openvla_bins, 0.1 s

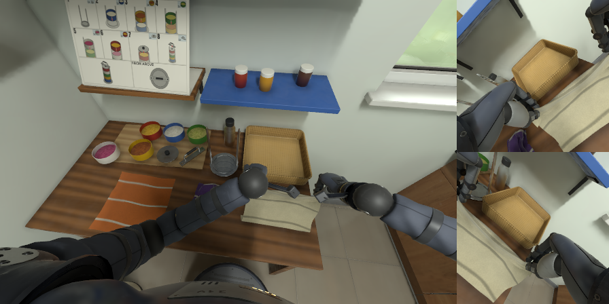R 316 149 627, 0 62 78, 1 -78 62, 0, tips 15 39 125, 22 52 126, 4 51 126, -12 47 122, -28 49 109. L 104 122 647, 0 62 78, -28 75 -60, 0, tips 15 -40 124, 21 -53 126, 4 -53 125, -13 -47 122, -28 -49 109. Base. Head 8 52. Camera 751, 0 -62 -79

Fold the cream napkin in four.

127 126 119 128 128 128 0 128 128 128 128 128 128 128 128 128 128 128 128 128 128 128 127 126 119 128 128 128 0 128 128 128 128 128 128 128 128 128 128 128 128 128 128 128 128 128 128 128 128
